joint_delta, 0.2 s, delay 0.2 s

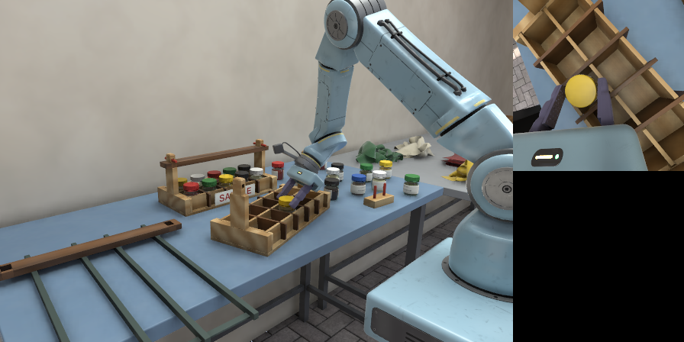R joints -8 44 -25 117 -78 -74 -133, 536 43 70, 18 68 -71, 97 -26 0, 50. Torso joints 519. Base. Camera -93 696 383, 72 -64 -26, -67 -75 0

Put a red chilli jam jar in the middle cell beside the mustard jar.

R491425483485431488604500 B500500500
